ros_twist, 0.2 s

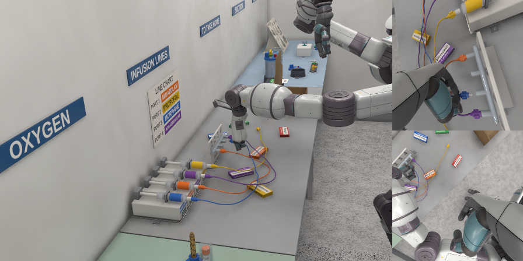R 500 -10 488, 14 86 -50, -20 -47 -86, 16, tips 24 33 133, 26 83 135, 9 55 93. L 862 -108 76, -13 -64 -75, -1 -76 65, 0, tips 24 -46 133, 28 -66 136, 9 -55 83. Base. Camera 1224 1721 907, -9 -92 -38, -99 12 -7

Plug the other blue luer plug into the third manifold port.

right_twist: {linear: {x: 0.000, y: 0.000, z: 0.000}, angular: {x: 0.00, y: 0.00, z: 0.00}}
right_gripper: {position: 0.016}
right_thumb: {thumb_x: 0.000, thumb_y: 0.000, thumb_z: 0.000}
right_index: {index_x: 0.000, index_y: 0.000, index_z: 0.000}
right_middle: {middle_x: 0.000, middle_y: 0.000, middle_z: 0.000}
left_twist: {linear: {x: 0.006, y: -0.009, z: -0.005}, angular: {x: 0.10, y: 0.14, z: 0.11}}
left_gripper: {position: 0.000}
left_thumb: {thumb_x: 0.000, thumb_y: 0.000, thumb_z: 0.000}
left_index: {index_x: 0.000, index_y: 0.000, index_z: 0.000}
left_middle: {middle_x: 0.000, middle_y: 0.000, middle_z: 0.000}
cmd_vel: {linear: {x: 0.000, y: 0.000}, angular: {z: 0.00}}
